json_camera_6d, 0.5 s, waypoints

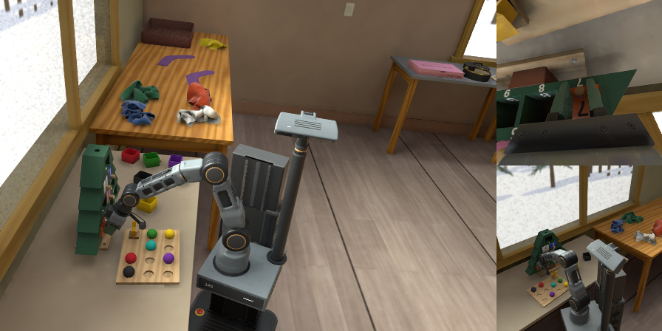R -546 248 1713, -57 72 40, 6 52 -85, 26. Base. Camera 1261, 13 -85 -51
{"arm": {"position": [-0.546, 0.248, 1.713], "rotation": [0.822, 0.460, 0.336, 0.061, 0.516, -0.855], "gripper": 0.026}, "base": [0.000, 0.000, 0.000]}

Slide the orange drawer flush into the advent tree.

{"arm": {"position": [-0.554, 0.248, 1.713], "rotation": [0.812, 0.472, 0.343, 0.061, 0.516, -0.854], "gripper": 0.026}, "base": [0.000, 0.000, 0.000]}
